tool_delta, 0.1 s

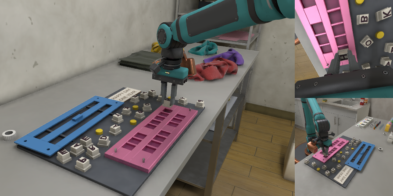R 86 372 844, 0 100 0, -88 0 47, 22. Camera 437, 1 40 92, 100 -4 0

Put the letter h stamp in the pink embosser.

R500500504500500500478
